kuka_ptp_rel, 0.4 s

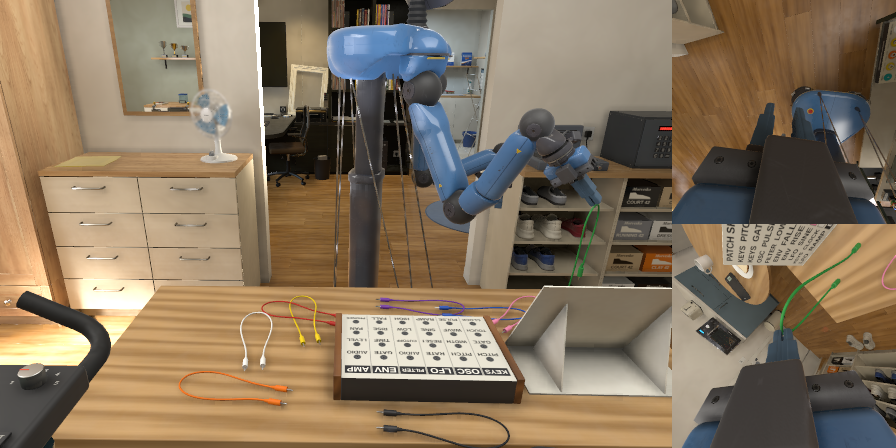R joints 41 25 124 28 -112 93, 518 -468 1169, 67 0 -74, -67 42 -61, 2. L joints 6 -7 123 -8 -112 -16, 389 277 915, 7 13 -99, -11 -98 -14, 28. Torso joints 727. Base. Camera 189 -1581 1469, -25 90 -35, 96 26 1

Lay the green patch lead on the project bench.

R: PTP_REL {A1 -12.81, A2 7.95, A3 -15.18, A4 -12.22, A5 -0.08, A6 -11.42}
R: GRIP(0.0)
L: PTP_REL {A1 -0.05, A2 -0.08, A3 0.15, A4 -0.02, A5 -0.03, A6 0.04}
